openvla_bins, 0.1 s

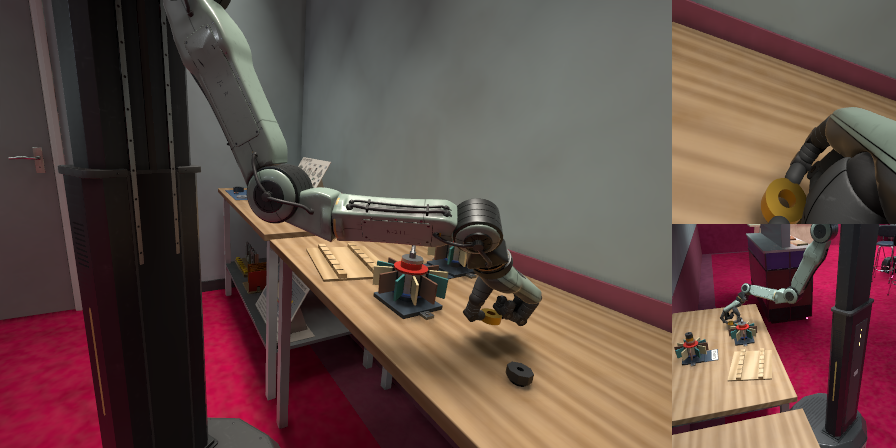R 317 197 660, -10 88 46, 98 0 21, 18, tips 22 29 129, 23 82 131, 8 52 78, -13 50 71. Base. Camera 372, 6 -97 -24

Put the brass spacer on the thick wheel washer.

123 112 129 128 127 127 8 128 128 128 128 128 128 128 128 128 128 128 128 128 128 128
